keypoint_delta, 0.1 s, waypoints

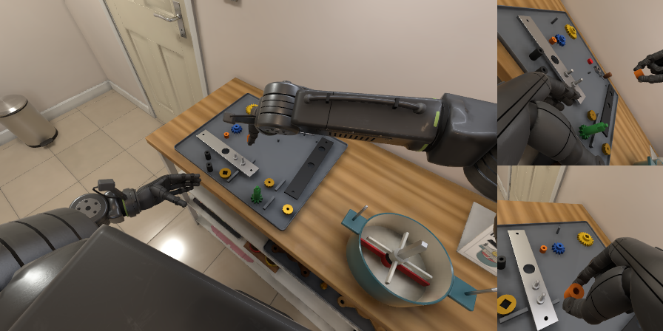R 6 398 374, -23 97 1, 6 0 100, 5, tips 13 26 104, 13 51 105, 6 38 53, -8 34 48, -18 34 43. L -139 457 261, 99 3 -12, -10 -36 -93, 81, tips 13 10 103, 18 -89 104, 3 -90 105, -11 -90 102, -24 -88 86. Base. Camera 583, 0 81 59, 100 0 0

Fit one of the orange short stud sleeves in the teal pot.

R506498501498500512502500501t501510497i501489497m500500500r500500500l500500500 L501499500499502501499503501 B500500500
